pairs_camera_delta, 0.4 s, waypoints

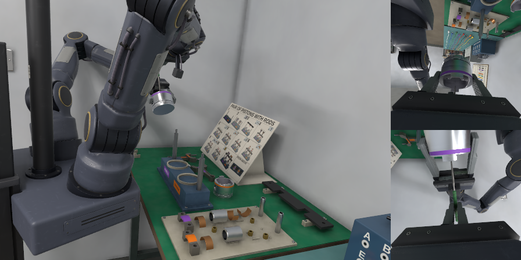R -126 -221 956, -50 18 85, -86 4 -51, 7. L -111 -100 942, 45 55 -70, 86 -4 51, 72. Base. Camera 484, 10 -96 -25

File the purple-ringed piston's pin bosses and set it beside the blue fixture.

R: position x=+1 y=+6 z=-1 rotation rx=+0.3 ry=+0.0 rz=+0.1 grip=-7 | L: position x=+0 y=+0 z=-1 rotation rx=-0.1 ry=+0.0 rz=+0.0 grip=-10 | base forward=+0 left=+0 turn_left=+0.0
